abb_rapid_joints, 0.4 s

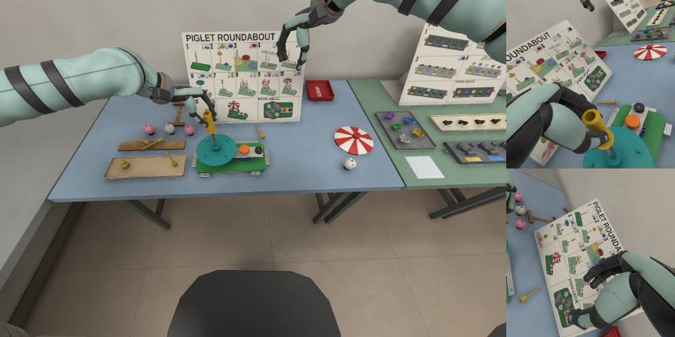R joints 109 52 -76 77 116 -71 33, 637 -83 290, 0 1 -100, 80 60 0, 41, tips 12 12 104, 20 66 105, 5 66 105. L joints 86 72 -72 104 113 -48 39, 543 129 182, -19 -36 -91, -87 50 -1, 14, tips 14 -25 104, 20 -50 105, 5 -52 105. Torso joints 193. Base. Head 1 46. Camera 171 2 518, 54 1 -84, 2 -100 0
T_ROB_R: MoveAbsJ [108.8,52.2,-76.5,76.8,116.2,-71.0,33.2], vmax, fine, tool0;
T_ROB_R: g_MoveTo 41.5;
T_ROB_R: Set_thumb [12.4,12.0,104.5];
T_ROB_R: Set_index [20.2,65.9,105.1];
T_ROB_R: Set_middle [5.1,66.3,105.4];
T_ROB_L: MoveAbsJ [86.3,71.7,-72.0,104.2,113.4,-48.4,39.0], vmax, fine, tool0;
T_ROB_L: g_MoveTo 13.9;
T_ROB_L: Set_thumb [13.7,-24.7,104.3];
T_ROB_L: Set_index [20.3,-50.3,105.3];
T_ROB_L: Set_middle [4.9,-52.1,104.6];
Set_torso [192.8];
Set_base [0.0,0.0,0.0];
Set_head [1.0,46.0];

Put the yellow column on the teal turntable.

T_ROB_R: g_MoveTo 41.6;
T_ROB_R: Set_thumb [12.4,12.1,104.5];
T_ROB_R: Set_middle [5.0,66.6,105.4];
T_ROB_L: MoveAbsJ [85.6,71.3,-72.4,104.4,111.4,-47.5,39.2], vmax, fine, tool0;
T_ROB_L: g_MoveTo 0.1;
T_ROB_L: Set_thumb [15.8,-37.7,100.2];
T_ROB_L: Set_index [19.1,-42.9,102.9];
T_ROB_L: Set_middle [5.3,-46.5,102.0];
Set_base [0.0,-0.1,0.0];
